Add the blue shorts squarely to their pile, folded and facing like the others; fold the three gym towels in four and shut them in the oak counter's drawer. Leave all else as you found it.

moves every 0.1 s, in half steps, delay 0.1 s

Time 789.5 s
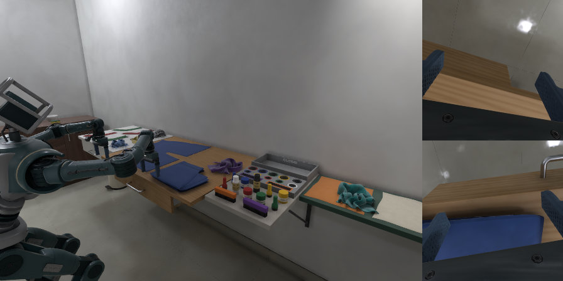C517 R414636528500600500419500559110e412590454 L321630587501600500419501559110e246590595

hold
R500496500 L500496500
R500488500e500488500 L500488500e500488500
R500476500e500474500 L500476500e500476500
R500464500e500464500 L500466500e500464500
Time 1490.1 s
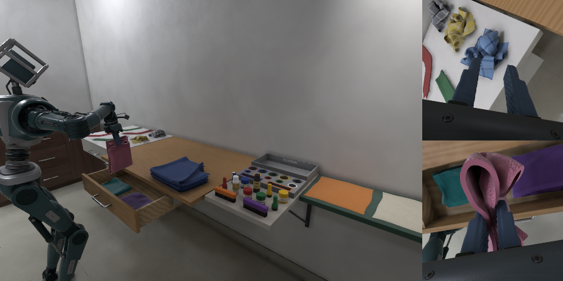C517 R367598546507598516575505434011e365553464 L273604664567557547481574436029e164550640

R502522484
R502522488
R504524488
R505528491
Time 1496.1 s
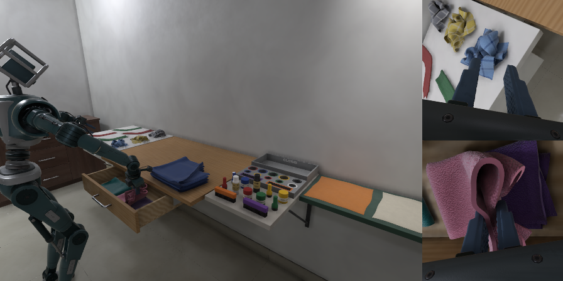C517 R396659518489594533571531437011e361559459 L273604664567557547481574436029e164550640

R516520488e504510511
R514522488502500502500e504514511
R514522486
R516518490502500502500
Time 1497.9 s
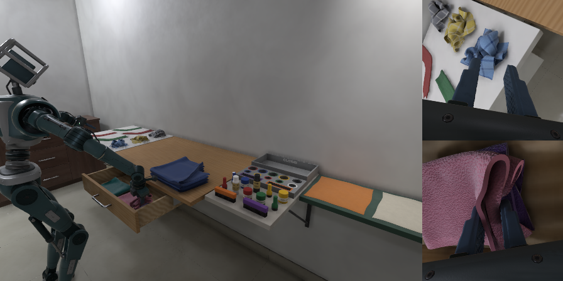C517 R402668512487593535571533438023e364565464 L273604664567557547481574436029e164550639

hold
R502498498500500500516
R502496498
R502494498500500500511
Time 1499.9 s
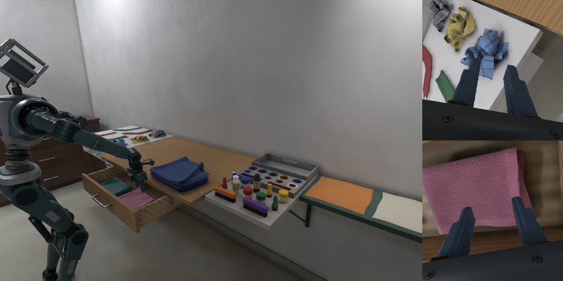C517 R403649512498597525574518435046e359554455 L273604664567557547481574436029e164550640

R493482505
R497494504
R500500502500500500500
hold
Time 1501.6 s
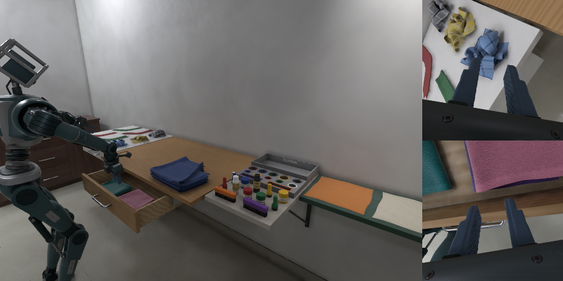C517 R372640515497597526573519435030e349544444 L273604664567557547481574436029e164550640

R427512499501500504500
R434516498499500504500
R439518501499500506500
R451520503
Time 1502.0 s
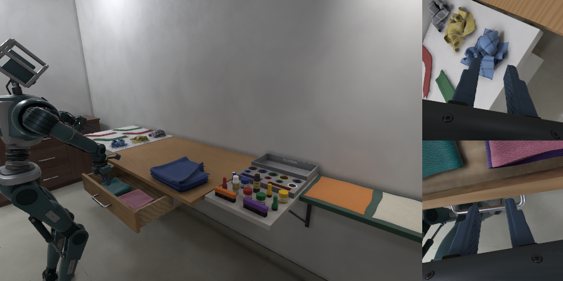C517 R356642515495596526573521435030e347542443 L273604664567557547481574436029e164550640

R465520503501498504500
R477522505
R487526504
R493530503
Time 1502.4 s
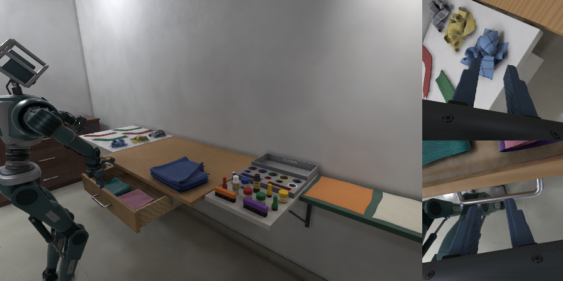C517 R348646516492596527573524436030e349544445 L273604664567557547481574436029e164550640

R495532505
R495536505
R497540504
R498542502
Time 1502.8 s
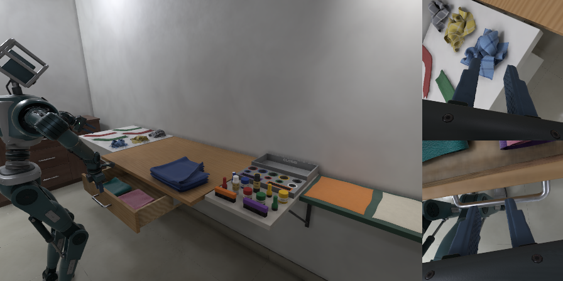C517 R347653517492596527573524436030e353549448 L273604664567557547481574436029e164550639

R498540502
R500526502
hold
hold
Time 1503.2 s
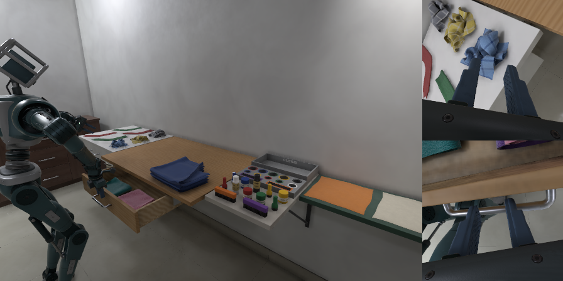C517 R347661517491596527573524436030e356554452 L273604664567557547481574436029e164550639

hold
R509500507502502498500
R516500516505502497500
R519500523505502497500
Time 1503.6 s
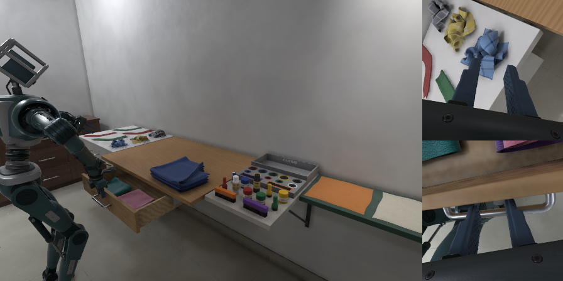C517 R348661518493596528573524436030e356554452 L273604664567557547481574436029e164550639

R519498523505502497500
R523498526505502495500
R523498526505500495500
R521498523505500495500
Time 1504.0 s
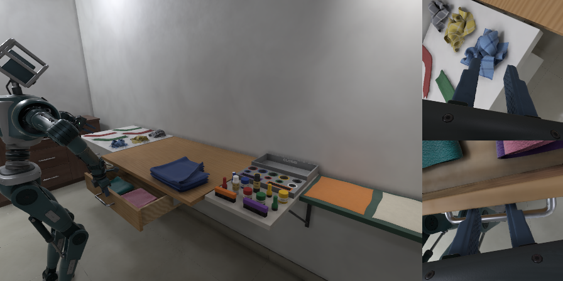C517 R351661522495595530573524436030e358555453 L273604664567557547481574436029e164550639

R521498523507502495500
R521498523507502495500
R523498524507502495500
R523498524505502495500
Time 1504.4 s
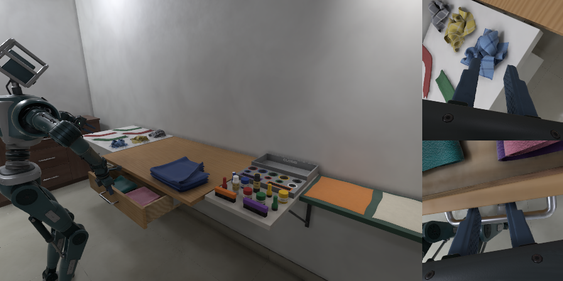C517 R355662527498594534573524436030e359557455 L273604664567557547481574436029e164550639

R523498524505502495500
R521498523507502495500
R521498523507502495500
R521498523505502495500
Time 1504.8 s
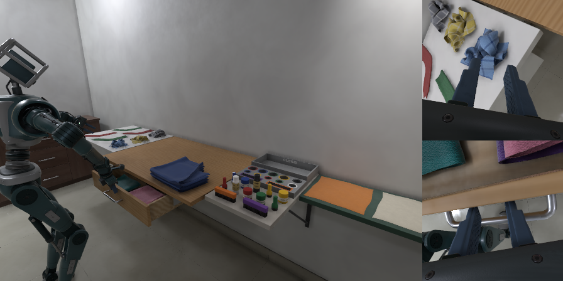C517 R359662531502593537573524436030e360559456 L273604664567557547481574436029e164550639

R521498523505502495500
R519498523505502495500e508502511
R519498521507502497500
R519498521507502497500
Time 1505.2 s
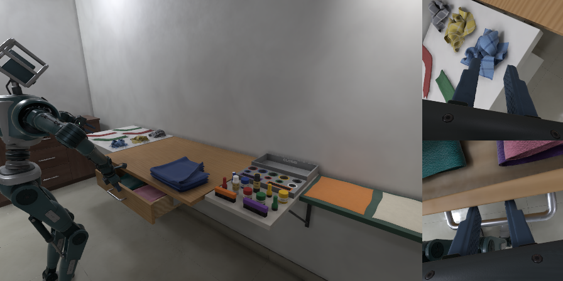C517 R363661535505592540573524435030e361560459 L273604664567557547481574436029e164549640

R519498521507502495500
R519498521505502495500
R519498521505502495500
R519498521507502495500
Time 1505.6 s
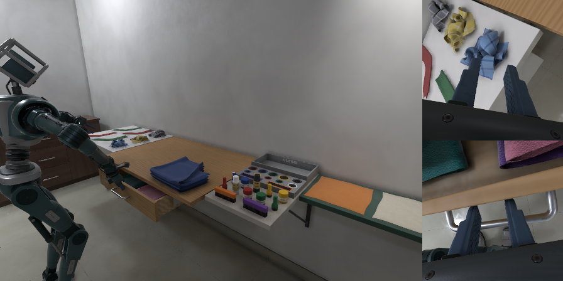C517 R367661539508590543572524436030e362561460 L273604664567557547481574436029e164549640

R519500521507502495500
R519498521507502495500
R517498521505502495500
R517500521505502495500
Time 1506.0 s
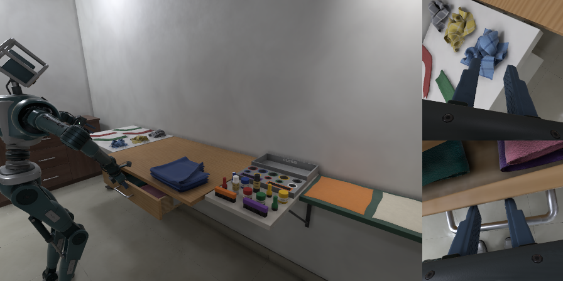C517 R370661544512587547572525436030e363563462 L273604664567557547481574436029e164549640

R517500519507502495500
R515500518507502495500
R517500519505502495500
R517500521505502495500
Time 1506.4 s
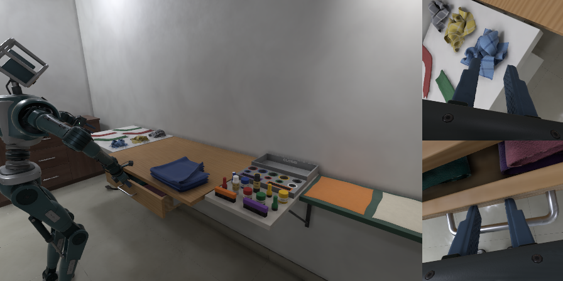C517 R373661547516585550572525436030e363565464 L273604664567557547481574436029e164549640

R517500519505502495500
R515500518505502495500
R516500516505502497500
R510498512504500499500
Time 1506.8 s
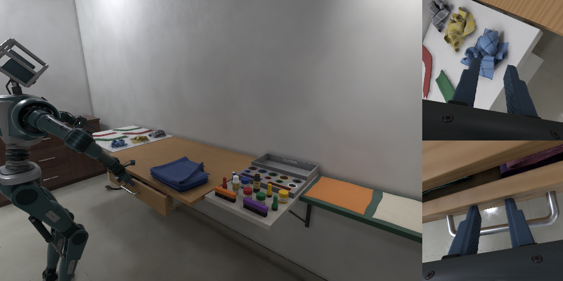C517 R377661551520583553573524435030e364567465 L273604664567557547481574436029e164549640

R505498505502500498500
hold
R500500500
hold
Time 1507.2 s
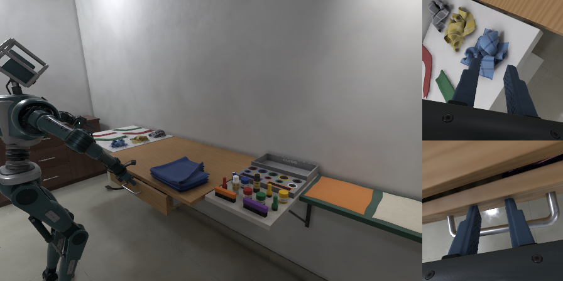C517 R378661552521581554573524436030e364568466 L273604664567557547481574436029e164549640

hold
R503500505e505496507
R507500507
R509500509
R508500511
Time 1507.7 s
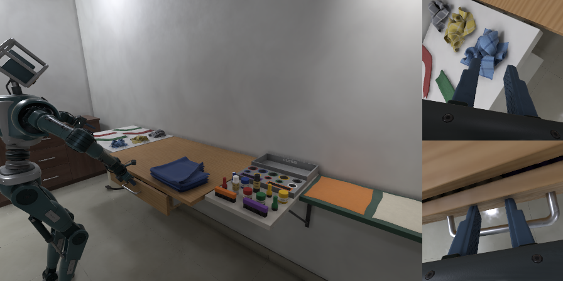C517 R379661553521581554573524436030e364567467 L273604664567557547481574436029e164549640

R508500511
R508502511
R509502509
R507502507500500498500
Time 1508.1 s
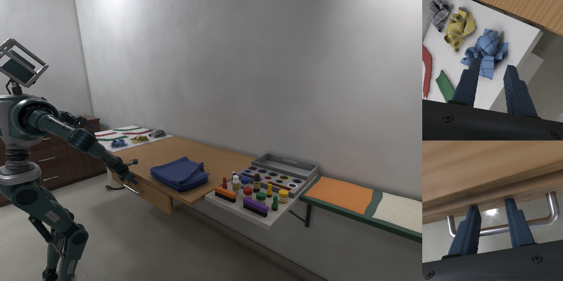C517 R381661555521581554573524436030e365568469 L273604664567557547481574436029e164549640

R507500507
R507500509
R509500509
R507500507502500500500
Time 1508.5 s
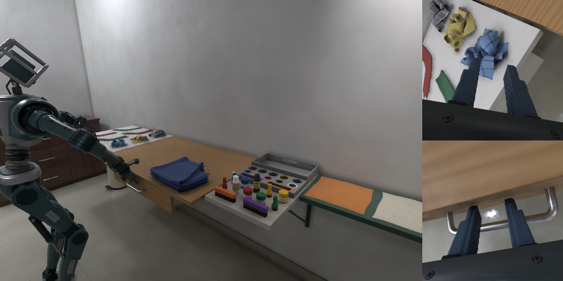C517 R382661557521581554573524436030e366569470 L273604664567557547481574436029e164549640

R507500507
R507500509
R510500512
R500500500500500500500
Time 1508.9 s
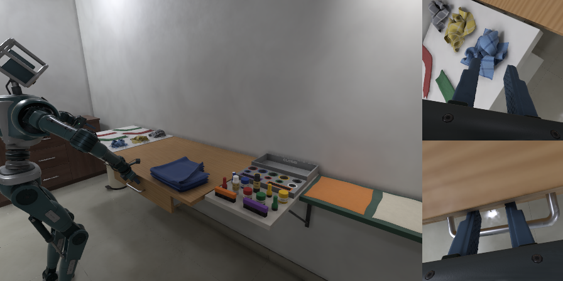C517 R383661558521581555573524436030e366569471 L273604664567557547481574436029e164549640

hold
hold
hold
hold
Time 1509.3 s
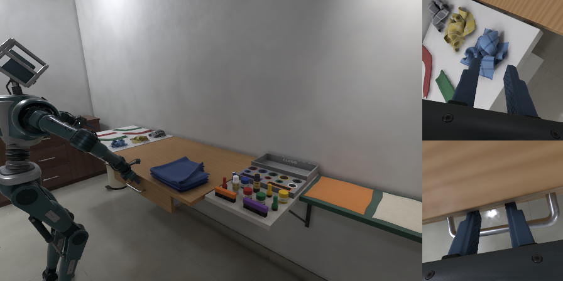C517 R383661558521581555573524436030e366569471 L273604664567557547481574436029e164549640

hold
R493492493500500500505 L500500500500500500506
R486484484498498500510 L500500500500500500511
R485480478498498502500
R485476478498498502505 L500500500500500500505
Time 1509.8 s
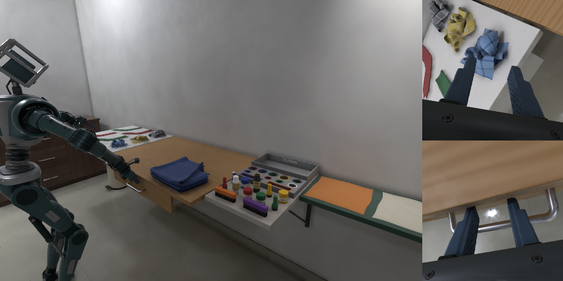C517 R382660556521581554573524436040e365568469 L273604664567557547481574436040e164549640

R485476480498498502500
R487474480497500504505 L500500500500500500505
R487472480497500504500
R487470480496498501508 L500500500500500500507
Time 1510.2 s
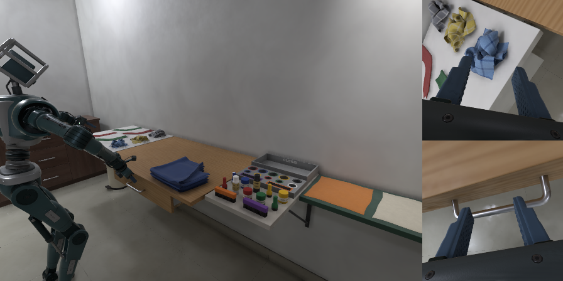C517 R379655552519582553573524436049e364563464 L273604664567557547481574436049e164549640

R487468482496498501500
R487466482495498503507 L500500500500500500508
R487466482493498503500
R488464482494498501508 L500500500500500500507
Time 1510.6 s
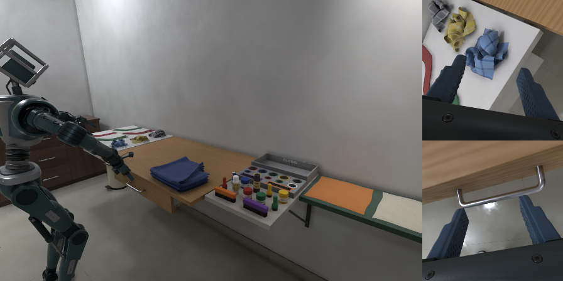C517 R376648548517584551573524436062e361558459 L273604664567557547481574436061e164549640

R488462482494500501500
R488458482495500503507 L500500500500500500507
R490456482495498503500
R491456480494498501507 L500500500500500500508
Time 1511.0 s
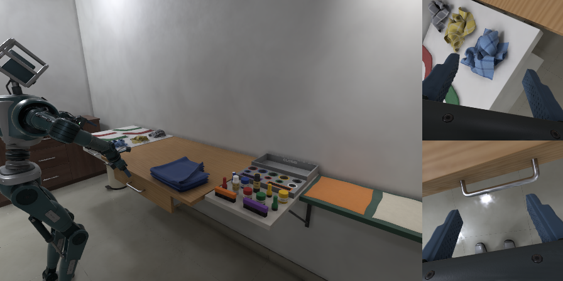C517 R373639544515587547573522436080e358553454 L273604664567557547481574436079e164549640

R491454480494500501500
R490452482493500503508 L500500500500500500507
R492448483493498503500
R492448483494498501507 L500500500500500500508
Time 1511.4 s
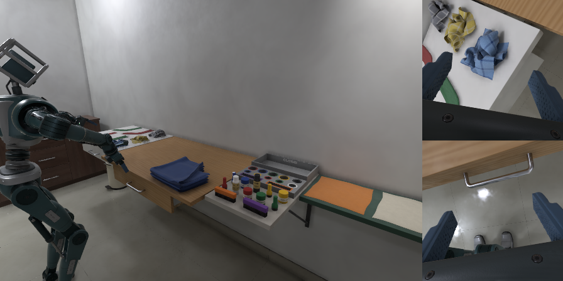C517 R371629539514589543573520435095e353549448 L273604664567557547481574436095e164549640

R490446482496498501500
R490444484495498503508 L500500500500500500507
R492442485493500503500e479496481
R494446485494500501500
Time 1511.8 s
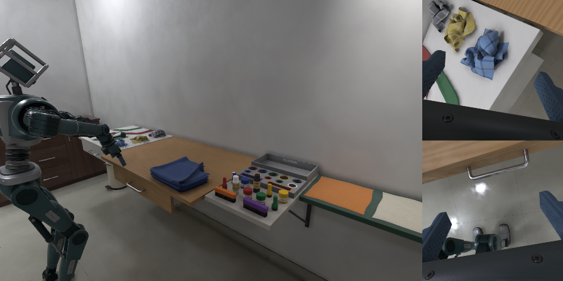C517 R369617536512591540574519436110e348545444 L273604664567557547481574436110e164549640

R495466491
hold
hold
hold
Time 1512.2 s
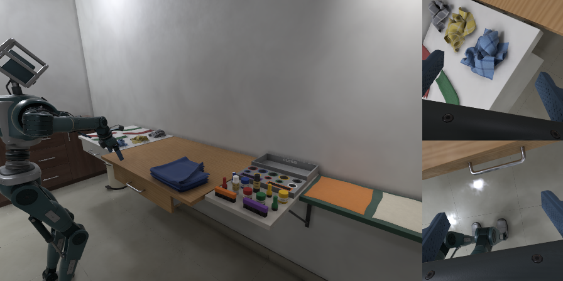C517 R368609534511592537574517435110e345545441 L273604664567557547481574436110e164550640

hold
hold
hold
hold
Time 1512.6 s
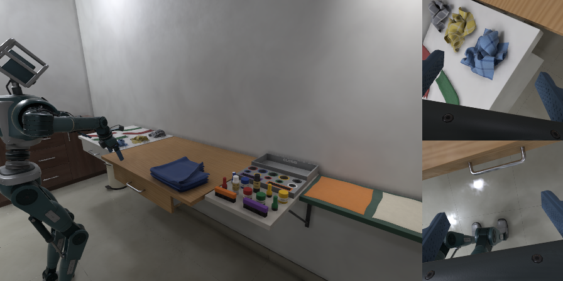C517 R368609534511592537574517435110e346545442 L273604664567557547481574436110e164550640

hold
hold
hold
hold
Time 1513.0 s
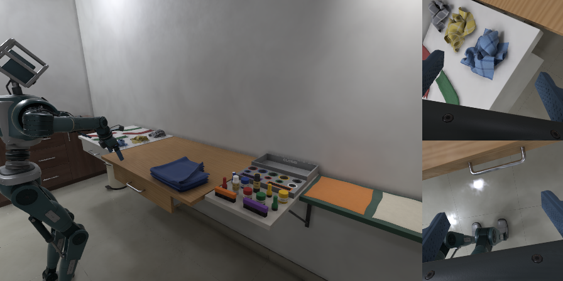C517 R368609534511592537574517435110e346545442 L273604664567557547481574436110e164550640

done
